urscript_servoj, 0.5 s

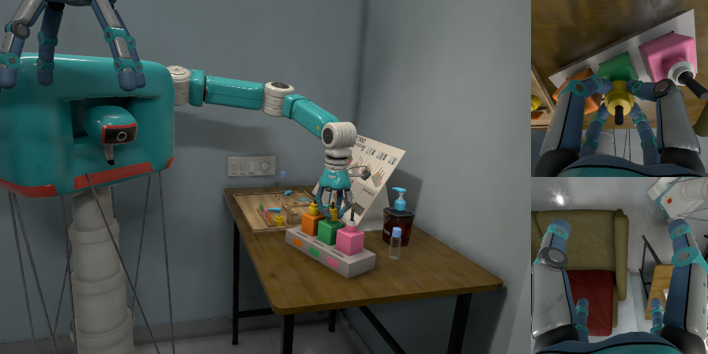R joints 110 63 -83 71 -68 106 123, 512 -320 1216, 0 0 -100, 0 100 0, 126, tips 0 -73 123, 72 0 123, 0 72 123, -72 0 123. L joints 70 56 -78 72 -90 76 29, 546 352 872, 0 1 -100, 100 -3 0, 26, tips 0 19 122, 20 0 122, 0 -21 122, -20 0 122. Torso joints 460. Base. Camera 895 -562 1222, -51 82 -26, 84 53 3
servoj([1.9252, 1.1077, -1.4409, 1.2427, -1.1855, 1.8436, 2.1462]) # right
rq_move(0) # right
set_thumb([0.000, -0.073, 0.123]) # right
set_index([0.072, 0.000, 0.123]) # right
set_middle([0.000, 0.072, 0.123]) # right
set_ring([-0.072, 0.000, 0.123]) # right
servoj([1.2301, 0.9733, -1.3539, 1.2639, -1.5790, 1.3215, 0.5065]) # left
rq_move(202) # left
set_thumb([0.000, 0.019, 0.122]) # left
set_index([0.020, 0.000, 0.122]) # left
set_middle([0.000, -0.021, 0.122]) # left
set_ring([-0.020, 0.000, 0.122]) # left
set_torso([0.460])
set_base([0.000, 0.000, 0.0000])

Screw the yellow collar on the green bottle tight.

servoj([1.9252, 1.1019, -1.4418, 1.2329, -1.1865, 1.8453, 2.1424]) # right
servoj([1.2174, 0.9653, -1.3534, 1.2604, -1.5906, 1.3035, -0.5904]) # left
rq_move(231) # left
set_thumb([0.000, -0.006, 0.106]) # left
set_index([-0.014, 0.000, 0.097]) # left
set_middle([0.000, 0.017, 0.096]) # left
set_ring([0.017, 0.000, 0.096]) # left
set_base([0.000, 0.000, 0.0002])
